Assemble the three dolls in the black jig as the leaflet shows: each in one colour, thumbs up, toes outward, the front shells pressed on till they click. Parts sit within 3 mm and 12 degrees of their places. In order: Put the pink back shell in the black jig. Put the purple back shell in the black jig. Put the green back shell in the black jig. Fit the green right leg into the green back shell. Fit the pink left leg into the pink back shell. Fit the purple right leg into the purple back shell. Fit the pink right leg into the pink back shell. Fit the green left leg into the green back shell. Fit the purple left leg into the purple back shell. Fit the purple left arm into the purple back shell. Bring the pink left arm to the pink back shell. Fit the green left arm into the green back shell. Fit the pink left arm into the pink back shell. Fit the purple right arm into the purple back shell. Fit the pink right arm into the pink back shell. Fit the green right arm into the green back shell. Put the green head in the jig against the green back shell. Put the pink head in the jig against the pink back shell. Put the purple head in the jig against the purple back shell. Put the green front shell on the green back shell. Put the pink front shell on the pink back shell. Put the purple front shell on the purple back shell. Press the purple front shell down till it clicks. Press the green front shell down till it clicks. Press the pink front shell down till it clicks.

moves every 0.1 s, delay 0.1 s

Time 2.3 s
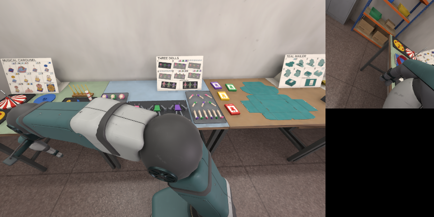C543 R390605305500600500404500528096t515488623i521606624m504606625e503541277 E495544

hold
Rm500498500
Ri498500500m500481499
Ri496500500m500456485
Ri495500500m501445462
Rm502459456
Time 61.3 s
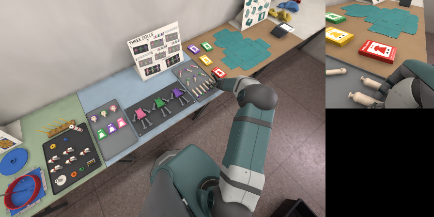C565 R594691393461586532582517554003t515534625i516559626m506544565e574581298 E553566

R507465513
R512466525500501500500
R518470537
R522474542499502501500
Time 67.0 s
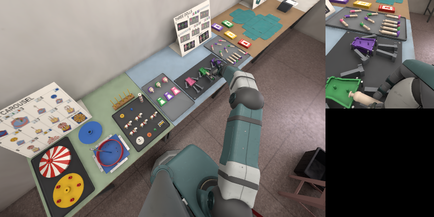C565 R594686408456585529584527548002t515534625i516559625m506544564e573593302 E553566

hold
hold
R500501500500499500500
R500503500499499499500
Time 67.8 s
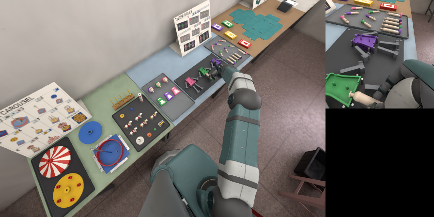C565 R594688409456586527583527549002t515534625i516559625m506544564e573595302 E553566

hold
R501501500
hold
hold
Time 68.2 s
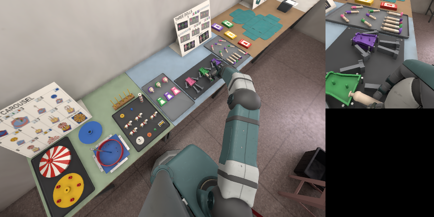C565 R595689409456586527583527549003t516534625i516559625m506544564e573596303 E553566

Rt501506499i501495499
Rt500502500i500498500
Rt500499500i500501500
Rt500497500i499503500
Rt500496499i499505499
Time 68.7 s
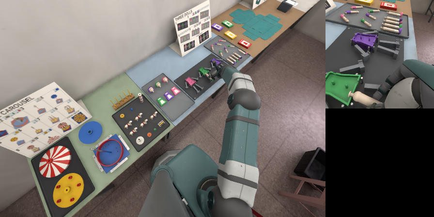C565 R595689409456586527583527549005t515532625i516560626m506544564e573596303 E553566

hold
Ri500502500m500500501
Rm500500502
R500499500m500499507
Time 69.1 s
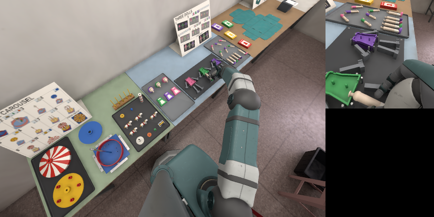C565 R595689408456586527583527549010t515529624i515564625m506544564e573596303 E553566

R500495500
R500490500m500500504
R499480500i499500500m500501503
R499472501501499499500m500500502
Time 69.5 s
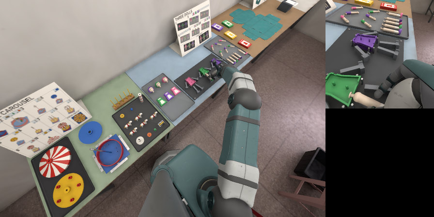C565 R594686408456586527583527549010t515529624i515564625m506543571e573593302 E553566

R496473504504496497500t500501500m500500502
R492482508508494494500m500500502
R489493511511492492500
R487500512513491491500
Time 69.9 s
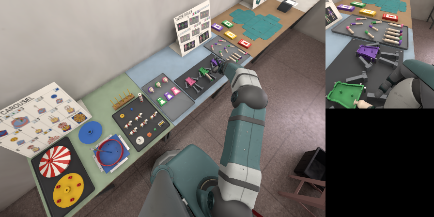C565 R593677411459586531581519556009t515529624i515564625m506543573e571587301 E553566

R489503510511492492500
R492502507508495494500
hold
hold
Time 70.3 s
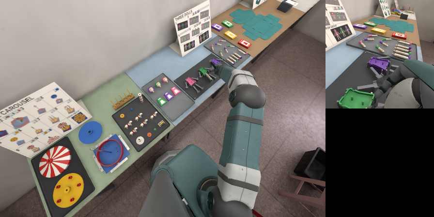C565 R589678415464585539576502565009t515530624i515564625m506543574e570587301 E553566

R499500500500500500500
hold
hold
hold
R501500500 B502500501
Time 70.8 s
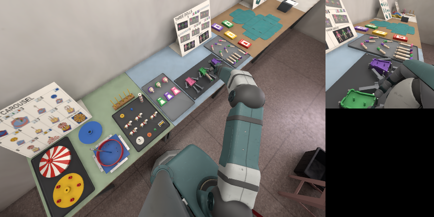C565 R589678415464585539576502565009t515530624i515564625m506543574e570587301 E553566

B507500501
B516500500
R501501500 B526500499
B535500499
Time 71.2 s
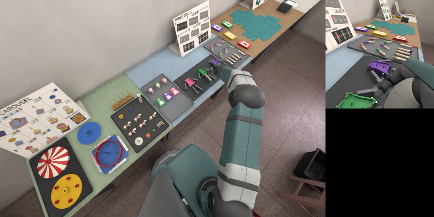C565 R589678415465585539576502565009t515530624i515564625m506543574e570587302 E553566

B542500499
B549500499
B556500499
B562500499
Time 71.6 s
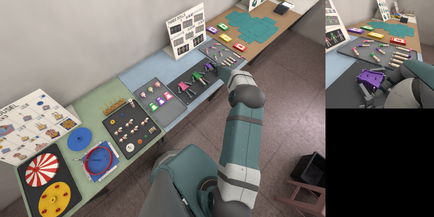C565 R589678415465585539576502565009t515530624i515564625m506543574e570587302 E553566

B567500499
B571500500
B574500500
B575500500
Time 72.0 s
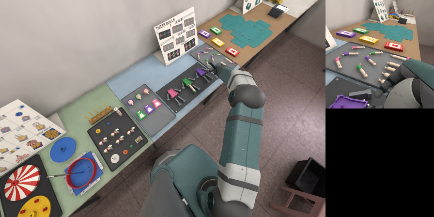C565 R589678415464585539576502565009t515530624i515564625m506543574e570587301 E553566

B575500499
B575500499
B573500499
B570500500
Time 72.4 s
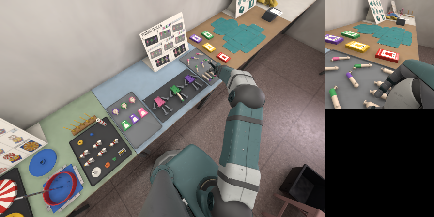C565 R589678415464585539576502565009t515530624i515564625m506543574e569587301 E553566

B566500500
B562500500
B555500499
B548500500
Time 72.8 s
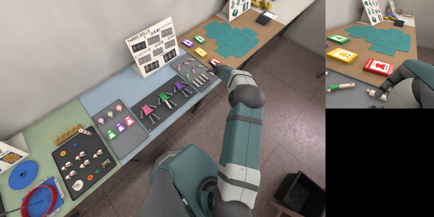C565 R589678415464585539576502565009t515530624i515564625m506543574e569587301 E553566

B541500500
B534500500
B524500500
B515500500
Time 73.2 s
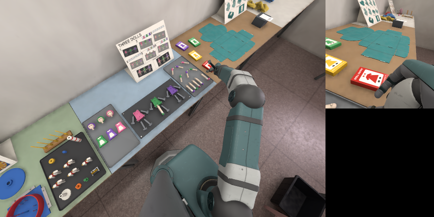C565 R588678415464585539576502565009t515530624i515564625m506543574e569587301 E553566

hold
hold
hold
hold
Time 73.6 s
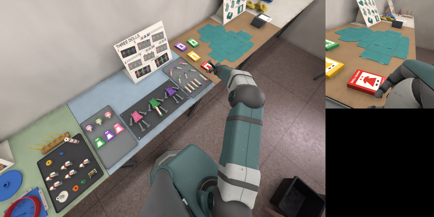C565 R589678415464585539576502565009t515530624i515564625m506543574e570587301 E553566

hold
R497505497i501498500
R494512494500499500500i500499500
R491519492
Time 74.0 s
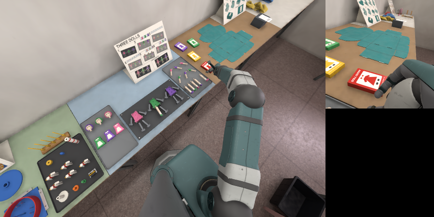C565 R588679414464585539576502565009t515530624i515563625m506543574e570587301 E553566

R490525492500499500500
R493525494501499500500
R496523496
R499520498
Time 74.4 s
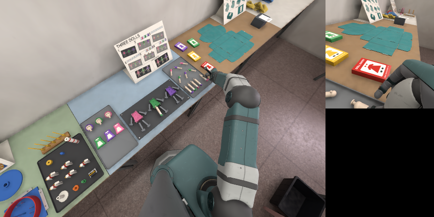C565 R585690411464585539575502566009t515530624i515563625m506543574e569591303 E553566

R500517500
R501511500
R501506500
hold
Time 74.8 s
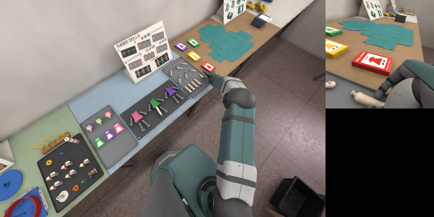C565 R585695411464585539575502566009t515530624i515563625m506543574e569595304 E553566

hold
R500500500
hold
Rt500504500i501495500
hold
R500501500t500504500i501494500
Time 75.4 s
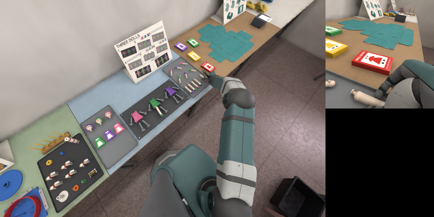C565 R585695411464585539575502566006t516531624i516561626m506543574e569596304 E553566

Rt500501499i500498499
Rt500505499i501494498m500500498
Rt500506498m500500497
Rt500507498i501494498m500500497
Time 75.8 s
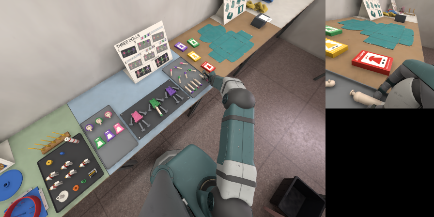C565 R585695411464585539575502566004t516532624i516559625m506543572e569596304 E553566

Rm500500497
Rm500500497
Rm500500497
hold
Rm500500497
R500499500
R500496500
